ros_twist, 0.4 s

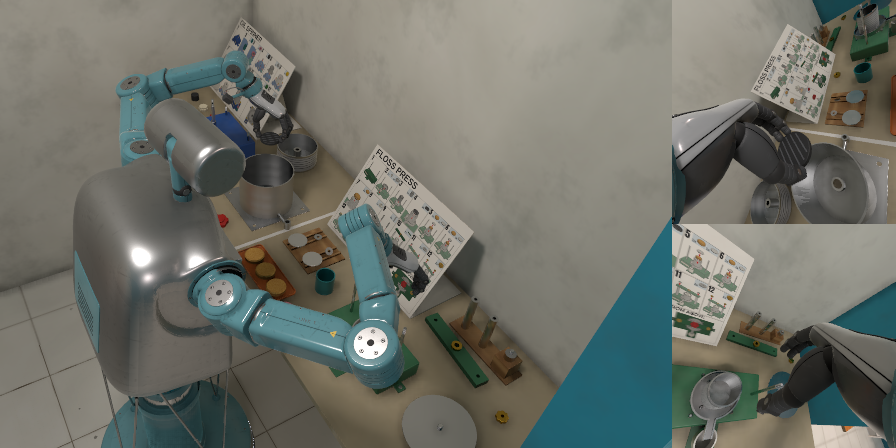R 463 -293 278, -1 -2 -100, 87 -50 0, 80, tips 15 -1 124, 24 94 125, 7 94 125. L 486 340 278, 1 -1 -100, -77 64 -1, 51, tips 15 -10 124, 24 -77 125, 6 -76 125. Base. Camera -195 -905 1264, 45 58 -68, 84 -53 10

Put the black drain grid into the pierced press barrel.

right_twist: {linear: {x: 0.001, y: 0.000, z: 0.002}, angular: {x: 0.00, y: 0.00, z: 0.00}}
right_gripper: {position: 0.080}
right_thumb: {thumb_x: 0.000, thumb_y: 0.000, thumb_z: 0.000}
right_index: {index_x: 0.000, index_y: 0.000, index_z: 0.000}
right_middle: {middle_x: 0.000, middle_y: 0.000, middle_z: 0.000}
left_twist: {linear: {x: 0.000, y: 0.000, z: 0.000}, angular: {x: 0.00, y: 0.00, z: 0.00}}
left_gripper: {position: 0.036}
left_thumb: {thumb_x: 0.000, thumb_y: 0.000, thumb_z: 0.000}
left_index: {index_x: 0.000, index_y: 0.000, index_z: 0.000}
left_middle: {middle_x: 0.000, middle_y: 0.000, middle_z: 0.000}
cmd_vel: {linear: {x: 0.003, y: -0.253}, angular: {z: 0.005}}
